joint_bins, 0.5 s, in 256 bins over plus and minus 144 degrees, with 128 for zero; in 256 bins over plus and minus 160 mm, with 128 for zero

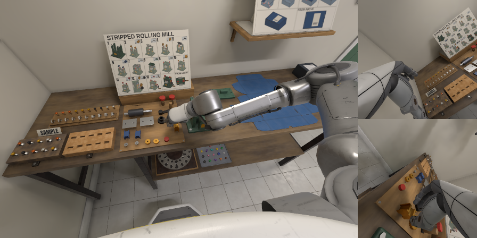R joints 67 58 -96 127 27 -33 15, 534 -63 61, 42 1 -91, -1 100 0, 30, tips 15 28 134, 25 74 135, 7 73 135, -11 43 71. L joints -2 90 48 122 95 -97 32, 435 517 445, 0 0 -100, -100 0 0, 104, tips 9 10 133, 25 -112 135, 6 -113 135, -11 -113 131. Torso joints 719. Base. Head -9 51. Camera 129 -10 603, 61 -10 -78, -16 -99 0

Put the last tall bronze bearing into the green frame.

126 127 128 126 126 128 128 68 128 129 128 128 127 128 128 127 128 128 128 128 128 128 128 128 128 128 128 255 128 128 128 128 128 128 128 128 128 128 128 128 128 128 128 128 128 128
